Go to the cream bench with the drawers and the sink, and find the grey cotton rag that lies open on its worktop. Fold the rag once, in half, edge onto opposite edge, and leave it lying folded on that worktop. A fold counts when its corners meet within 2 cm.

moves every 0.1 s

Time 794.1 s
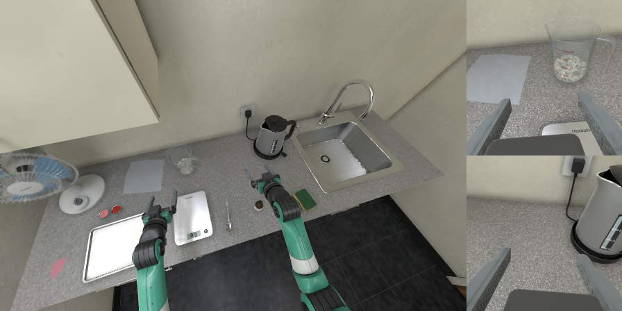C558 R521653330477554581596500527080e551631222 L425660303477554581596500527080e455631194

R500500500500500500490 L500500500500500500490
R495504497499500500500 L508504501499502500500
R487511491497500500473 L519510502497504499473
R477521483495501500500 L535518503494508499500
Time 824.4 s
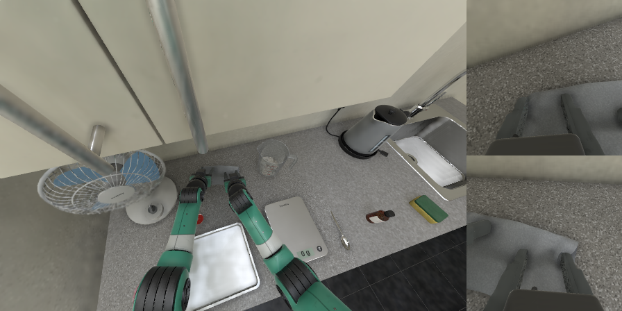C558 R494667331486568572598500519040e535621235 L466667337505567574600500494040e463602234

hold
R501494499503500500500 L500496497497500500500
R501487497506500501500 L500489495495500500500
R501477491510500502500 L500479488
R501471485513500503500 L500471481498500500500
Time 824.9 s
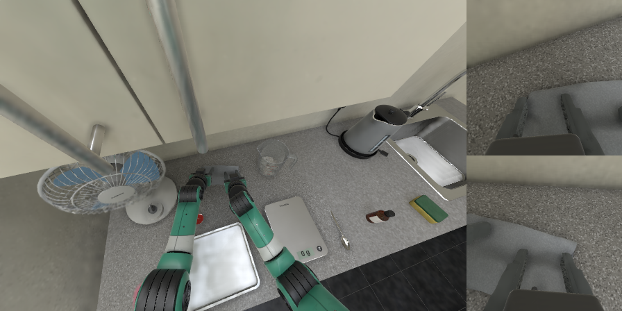C558 R494664330486565575598500519040e536623233 L466664335505569572600499494040e463605232

R502470475514500503500 L499471469504500500500
R503473466515500503500 L498473458510500500500
R504478460514500503500 L497478449514500500500
R504482455512500502500 L497481443515500499500
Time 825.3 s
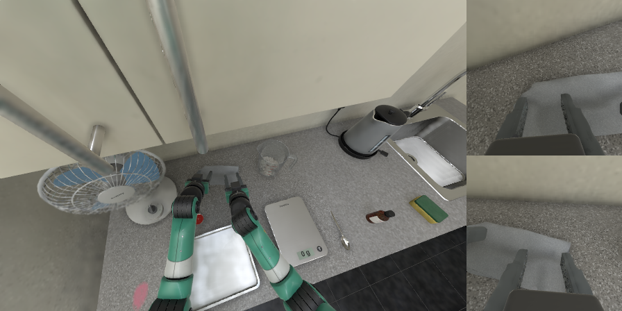C558 R495656321484552584598500519040e541629221 L466656325505564577600500494040e462620217

R504486458510500502500 L497486446513500499500
R503489463509500502500 L497489453510500499500
R502494475 L498493468507500500500
hold
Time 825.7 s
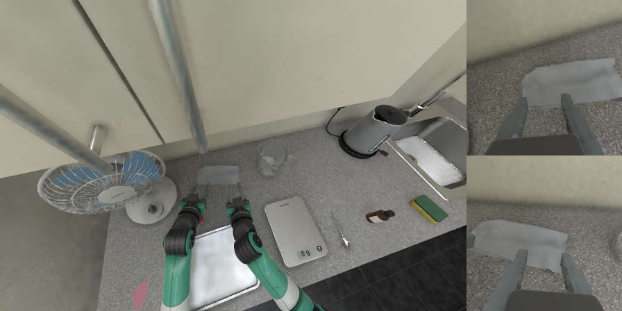C558 R496652309483544588598500519040e547633210 L465652309505555584600500494040e462630198

L500499493
R500499499
hold
hold
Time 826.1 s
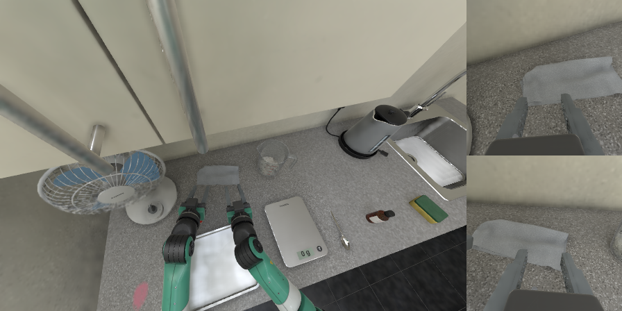C558 R496652308483542589598500519040e548633209 L465652307505553585600500494040e462631196

hold
hold
hold
hold
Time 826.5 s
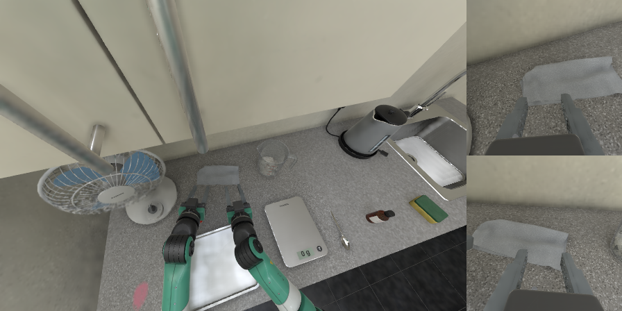C558 R496652308483542589598500519040e548633209 L465652307505553585600500494040e462631196

hold
hold
hold
hold
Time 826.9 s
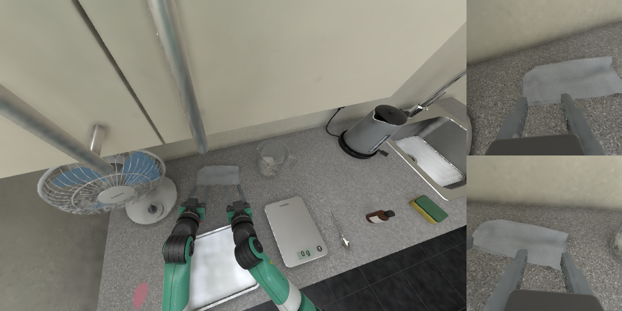C558 R496652308483542589598500519040e548633209 L465652308505553585600500494040e462631196

done
